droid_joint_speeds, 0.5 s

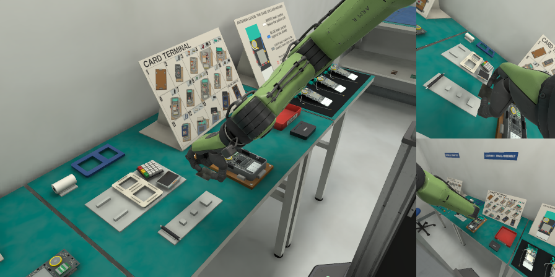R joints -13 38 102 -91 96, 342 -462 916, 0 0 -100, 4 -100 0, 16, tips 17 25 106, 17 69 107, 6 43 68, -10 41 61. Torso joints 874. Base. Camera 804 -78 1443, -63 -52 -57, -64 77 0

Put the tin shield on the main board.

[-0.45, 0.13, 0.11, 0.21, 0.33, 0.84, 0.000, 0.000, 0.000, 0.000, 0.000, 0.000, 0.000, 0.000, 0.000, 0.000, 0.000, 0.000, 0.000, 0.000, 0.000, 0.000]
